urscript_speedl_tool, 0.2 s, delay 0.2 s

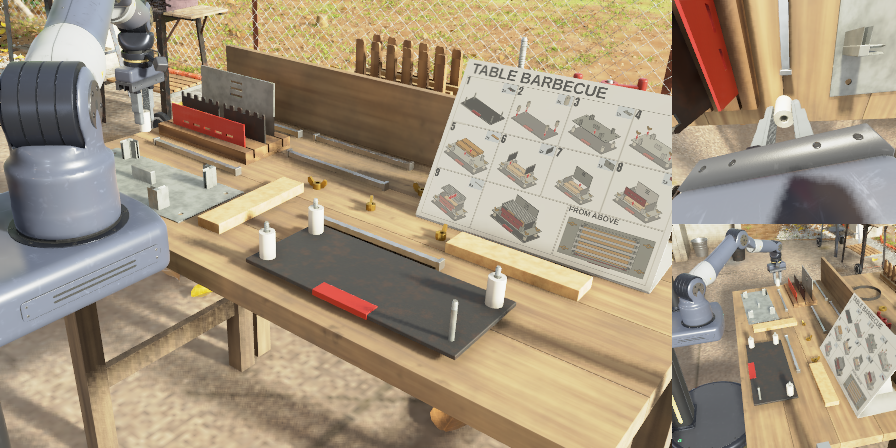R -428 526 1573, 0 100 0, -43 -1 -90, 23. Base. Camera 582, 1 45 89, 100 -2 0

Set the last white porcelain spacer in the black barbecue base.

speedl(in_tool([0.227, 0.122, -0.071, 0.01, -0.01, 0.08]), a=5)
rq_move(255)
set_base([0.000, 0.000, 0.00])
